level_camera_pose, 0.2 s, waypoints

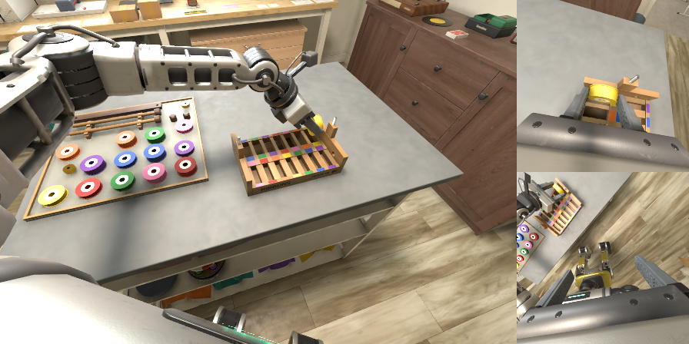R 225 -44 133, 0 100 0, 96 0 -27, 110. L 135 352 433, 64 74 19, 28 0 -96, 51. Base. Head 16 52. Camera 430, 0 79 62, 100 0 0
R556489283500600500596500473110 L534588358564574519528500404051 B500500500 E500500

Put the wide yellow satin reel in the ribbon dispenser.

L534588359563575519528500404045 E499499
